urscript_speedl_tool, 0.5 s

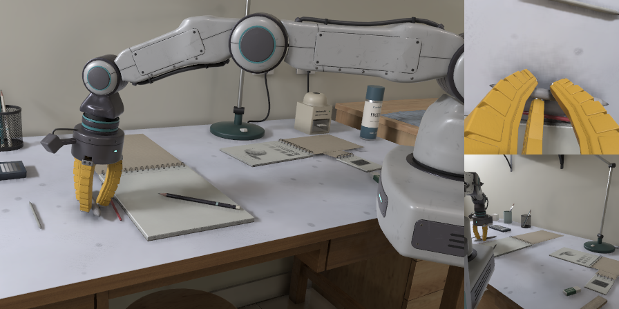R -235 386 842, -13 99 2, -81 -12 57, 20. Camera 400, 2 31 95, 100 -7 0

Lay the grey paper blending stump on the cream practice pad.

speedl(in_tool([-0.026, 0.008, -0.073, -0.28, 0.11, -0.15]), a=5)
rq_move(215)
